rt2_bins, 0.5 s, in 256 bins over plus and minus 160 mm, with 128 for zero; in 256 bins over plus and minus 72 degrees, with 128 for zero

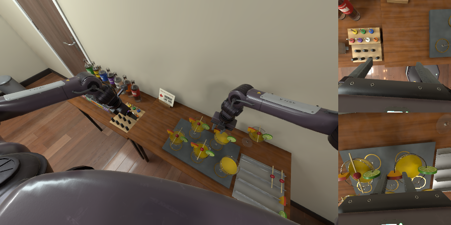R 512 -176 189, 1 -1 -100, -30 -95 0, 37. L 473 343 242, 27 -13 -96, -43 -90 0, 110. Base. Camera 128 19 822, 56 13 -81, 23 -97 0

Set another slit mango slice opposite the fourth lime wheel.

0 128 128 116 128 128 128 137 128 128 128 128 128 128 0 128 128 128
